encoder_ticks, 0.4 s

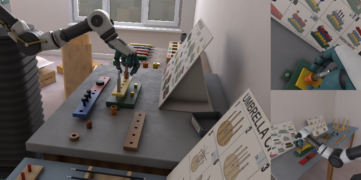R joints 45 6 75 0 -79 7, 654 -294 880, 0 0 -100, 99 -17 0, 31, tips 15 24 124, 23 70 125, 6 70 125, -10 41 62, -21 40 57. Torso joints 307. Base. Camera 675 -1300 1232, 2 92 -40, 100 -1 3
2557,2118,2899,2052,1148,2131,31,15,24,124,23,70,125,6,70,125,-10,41,62,-21,40,57,307,0,0,2048

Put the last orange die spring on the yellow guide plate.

2602,2119,2933,2053,1069,2127,32,15,24,124,23,70,125,6,70,125,-10,41,65,-21,40,58,307,0,0,2048
